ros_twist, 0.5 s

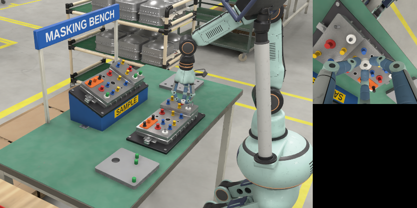R 290 137 148, 0 1 -100, -27 96 1, 21, tips 0 -18 146, 16 10 147, -16 9 147. Base. Camera -379 1573 949, 43 -77 -46, -86 -51 4

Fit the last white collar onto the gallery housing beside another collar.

twist: {linear: {x: -0.002, y: -0.179, z: -0.047}, angular: {x: 0.00, y: -0.01, z: -0.12}}
gripper: {position: 0.006}
thumb: {thumb_x: 0.000, thumb_y: 0.000, thumb_z: 0.000}
index: {index_x: 0.000, index_y: 0.000, index_z: 0.000}
middle: {middle_x: 0.000, middle_y: 0.000, middle_z: 0.000}
cmd_vel: {linear: {x: 0.000, y: 0.000}, angular: {z: 0.000}}
